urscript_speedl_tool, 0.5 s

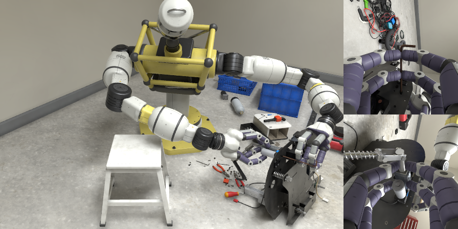R 474 874 1226, 94 29 20, 23 -93 30, 12, tips 29 -15 234, 29 22 234, -29 28 234, -29 -32 234. L 616 833 1053, -59 39 -70, -38 -91 -19, 0, tips 30 12 210, 29 -11 210, -29 -10 210, -29 12 211. Camera 1221, 1 49 87, 100 -2 0

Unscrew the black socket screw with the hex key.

speedl(in_tool([0.000, 0.000, 0.000, 0.00, 0.00, 0.00]), a=5) # right
rq_move(255) # right
set_thumb([0.000, 0.000, 0.000]) # right
set_index([0.000, 0.000, 0.000]) # right
set_middle([0.000, 0.000, 0.000]) # right
set_ring([0.000, 0.000, 0.000]) # right
speedl(in_tool([0.000, -0.008, 0.000, 1.12, -0.01, 0.00]), a=5) # left
rq_move(255) # left
set_thumb([0.000, -0.002, -0.002]) # left
set_index([0.000, 0.006, -0.003]) # left
set_middle([0.000, 0.008, -0.005]) # left
set_ring([0.000, -0.006, -0.006]) # left
